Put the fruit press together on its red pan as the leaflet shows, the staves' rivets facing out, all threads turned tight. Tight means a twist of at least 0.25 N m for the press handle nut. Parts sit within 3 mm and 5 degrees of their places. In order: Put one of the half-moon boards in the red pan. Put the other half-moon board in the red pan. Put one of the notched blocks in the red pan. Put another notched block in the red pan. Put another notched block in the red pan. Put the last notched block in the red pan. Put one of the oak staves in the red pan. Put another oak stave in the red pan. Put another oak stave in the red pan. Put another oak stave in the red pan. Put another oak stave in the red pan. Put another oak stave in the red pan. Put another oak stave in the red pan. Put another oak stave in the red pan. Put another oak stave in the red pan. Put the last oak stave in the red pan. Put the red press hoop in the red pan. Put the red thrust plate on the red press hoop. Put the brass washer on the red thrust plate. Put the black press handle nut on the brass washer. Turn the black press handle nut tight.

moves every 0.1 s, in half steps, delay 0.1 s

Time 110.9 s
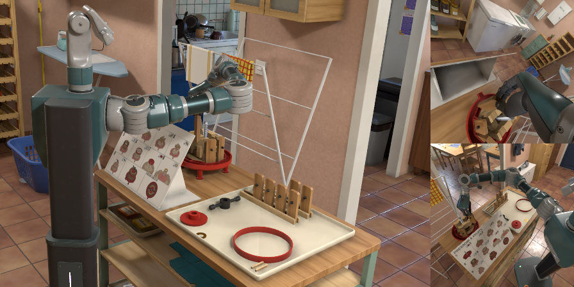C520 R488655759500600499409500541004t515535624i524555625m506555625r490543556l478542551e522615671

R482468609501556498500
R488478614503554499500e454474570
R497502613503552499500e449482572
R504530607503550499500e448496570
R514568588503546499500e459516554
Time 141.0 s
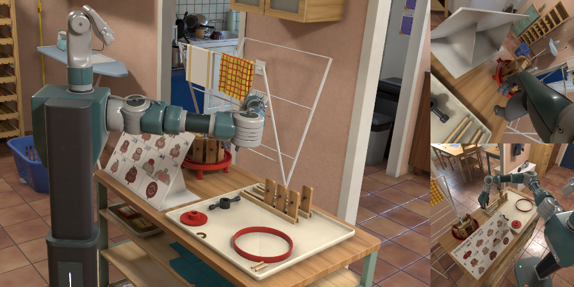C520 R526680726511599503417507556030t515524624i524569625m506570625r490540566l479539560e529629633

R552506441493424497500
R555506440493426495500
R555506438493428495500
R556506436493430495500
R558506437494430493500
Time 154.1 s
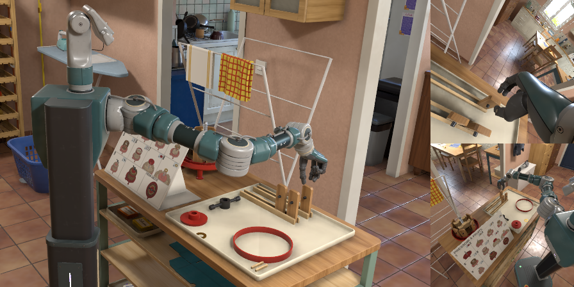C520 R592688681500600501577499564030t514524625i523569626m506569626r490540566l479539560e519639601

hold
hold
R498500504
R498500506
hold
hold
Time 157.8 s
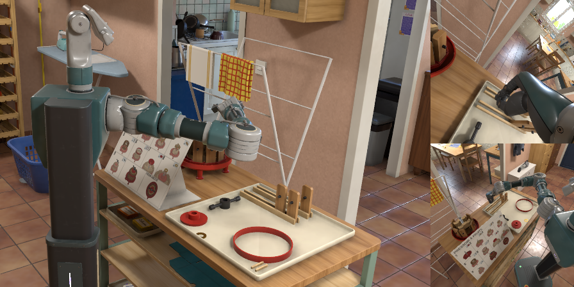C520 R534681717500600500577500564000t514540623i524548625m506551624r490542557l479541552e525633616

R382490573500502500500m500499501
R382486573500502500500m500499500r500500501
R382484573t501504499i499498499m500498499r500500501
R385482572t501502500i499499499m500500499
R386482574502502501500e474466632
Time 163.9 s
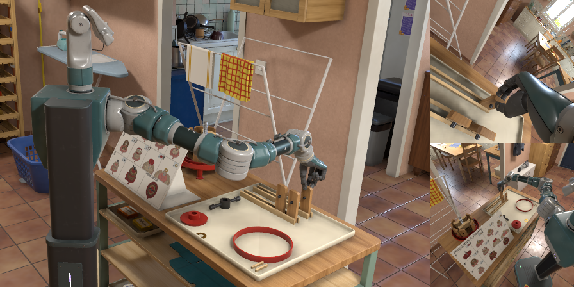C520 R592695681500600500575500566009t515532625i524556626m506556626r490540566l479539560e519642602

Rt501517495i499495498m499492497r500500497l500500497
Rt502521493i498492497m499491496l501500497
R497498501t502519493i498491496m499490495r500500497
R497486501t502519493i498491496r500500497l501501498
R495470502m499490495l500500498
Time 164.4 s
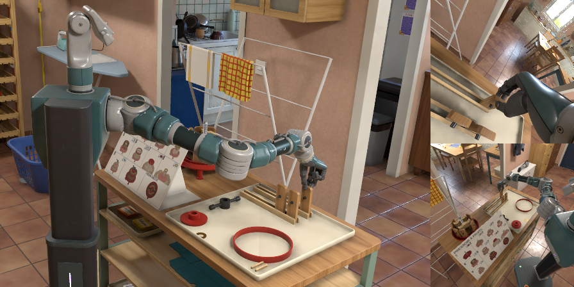C520 R592695681500600500575500566005t515535624i523556625m506555625r490540563l479539557e519642603

R487448506r500500497l500500498e500496500
R475434514r500500497l500500498e500496500
R440444536
R405466559500502500500r499501498l500501498
R386486573e504496506
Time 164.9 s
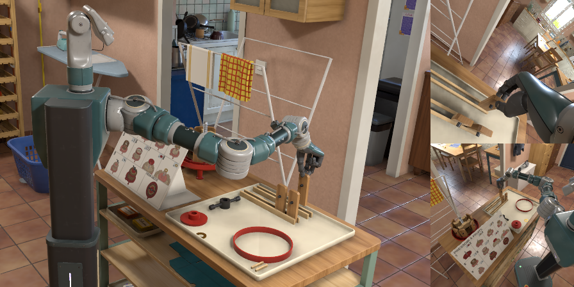C520 R586683685500600500575500566005t515535624i523555625m506554625r491540559l479540553e518641601

R381498575e508498516
R381502575501502503500t501519493r500501499l500501499e514494525
R382502573e518490535
R382500573499502502500e523490550
R381498575500502500500r500501499l500501499
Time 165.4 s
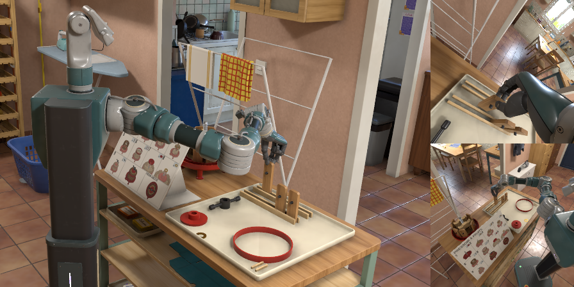C520 R556681704500600501576499565005t515535624i523555625m506554625r490541557l478541552e521639605

R381496575500502500500
R382492573499502502500
R382488573499502502500
R382488573
R382484573502502501500
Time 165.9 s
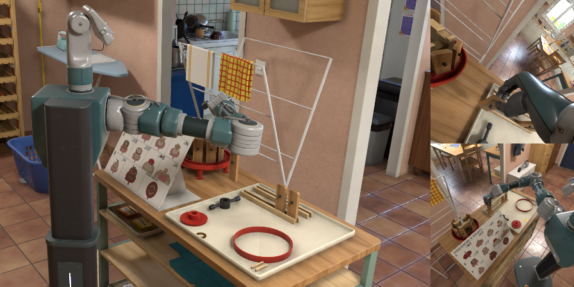C520 R525680723500600500577500563005t515535624i523555625m506554625r490542556l478542551e528631626

R383482571502504501500
R385478572
R386478574499502502500e470450639
R392482579
R405486586
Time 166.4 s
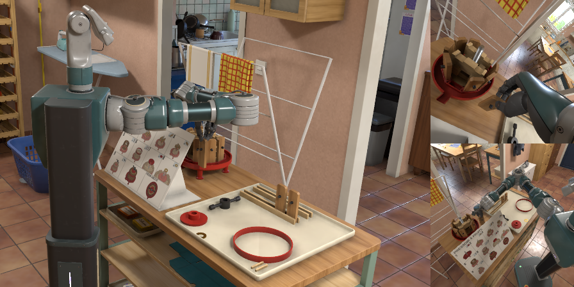C520 R494676743499600500579500562005t515535624i523555625m506554625r490542556l478542551e526620662

R429498584500502500500
R456504577
R485508559502500501500
R500510537
R505506515
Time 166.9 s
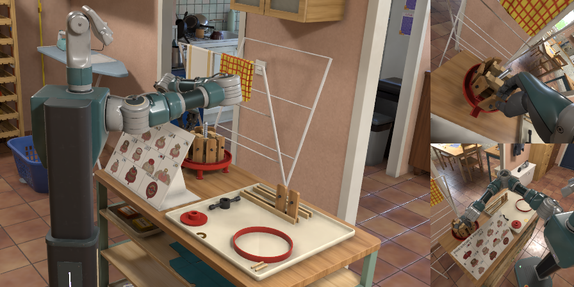C520 R478676764499600500579501561005t515535624i523555625m506554625r490542556l478542551e514614687

R500500504
hold
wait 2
R499498497
R500498496e501494498
R500498494
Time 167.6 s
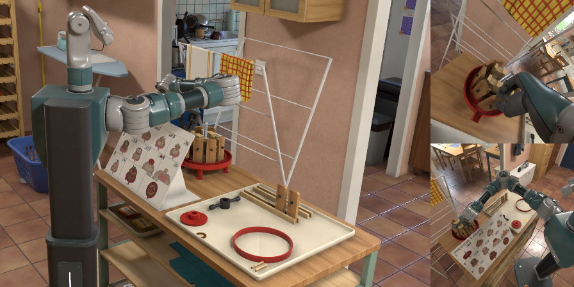C520 R479677767499600501579501561005t515535624i523555625m506554625r490542556l478542551e513614688

hold
hold
hold
R500498500
R502500501501498498500
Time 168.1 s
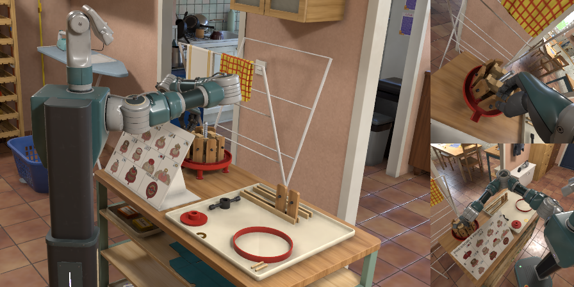C520 R480677766499600501579500561005t515535624i523555625m506554625r490542556l478542551e513613687

R503502503501496498500
R505502504501496498500
R505502504501496498500
R506502502503494499500
R504504502503496499500
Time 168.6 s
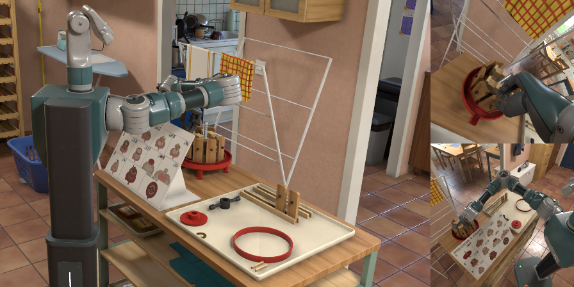C520 R481678768500600501577499564005t515535624i523555625m506554625r490542556l478542551e514614687

R500506500
R496508498
R496510498t500519493i499493497m499489494r500501500
R499510497
R499510497
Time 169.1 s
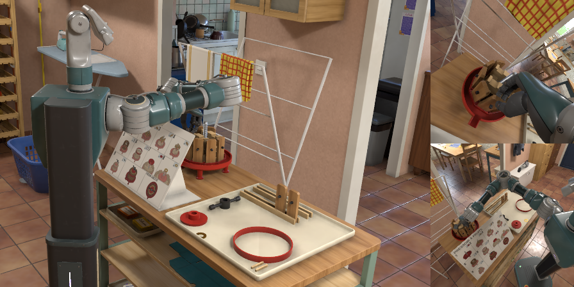C520 R482681768501600502576498565004t515535624i524555625m505554625r490542556l478542551e514615687

R499508497
R499508497
R498508499
R498510499
R497508497
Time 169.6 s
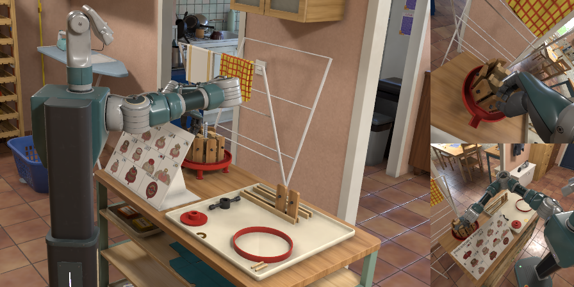C520 R482683768500600502576498565004t514535624i524555625m505554625r490543556l478542551e514616687

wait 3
R498500499
hold
Rt500510497i499496499m500495498
R499498497t501500500i500500501m500499500
R499496497t500499500i500501500m500501500
R497494497t500499500i500502500m500502500
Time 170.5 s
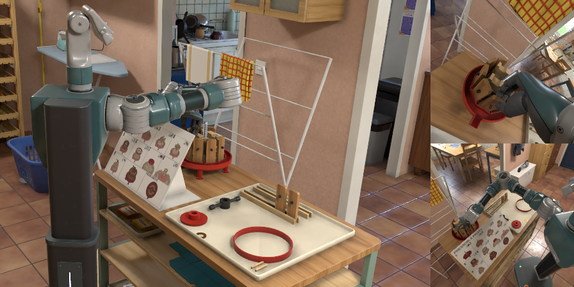C520 R482684768500600502576498565006t514534625i524555625m505554625r490543556l478542551e514616687

R496482498t500499499i500503499m500502499
R496464498t500498500i500503500m500503500
R508452486500492500500t500493500i500509500m500510500r500499502l500498503
R527452466501480503500t500488500i500513500m501515500r500498506
R549466444502464505500t500491500i500511500r500499505l501498506
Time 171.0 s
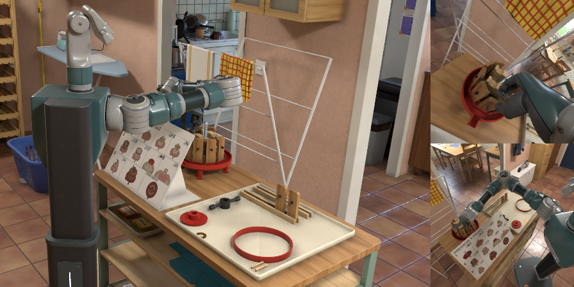C520 R482678768501600502575498566015t515530624i524561625m505560625r490543557l478542551e515615685

R563490431501450507500r500499503l500500504
R569506425501438509500r500500502l500500502
R566512428501432509500r500500502l500500502
R560512432501432509500i500501500r500500502
R557512439501432509500r500500502
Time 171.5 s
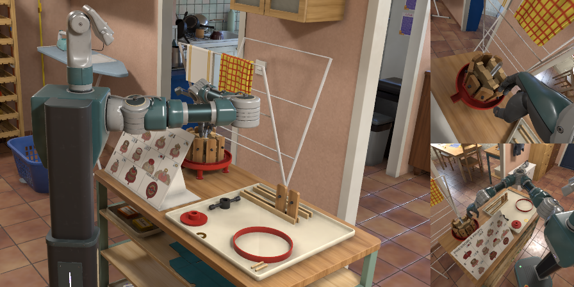C520 R499675751493600501537501593035t514521624i524571625m506572625r490541563l478540557e528623651

R556508443498432510500r500500502l501500501e498528424
R555508445496432509500e498522452
R553508444496430509500r500499501e497518475
R551510443494426509500l500499501
R551510443494424509500
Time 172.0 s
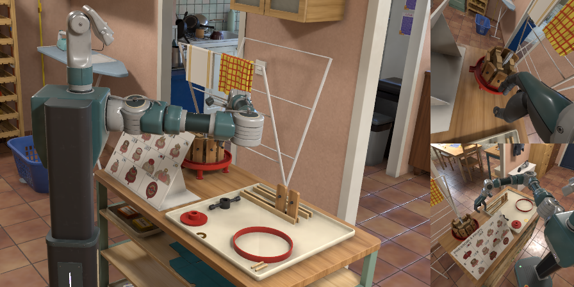C520 R514678735486599492477504597036t514521624i524572625m506572625r490541565l479540559e529630634

R551508443493422506500
R552508441491422505500
R552510441490422504500
R552510441488422502500
R550510440489422500500
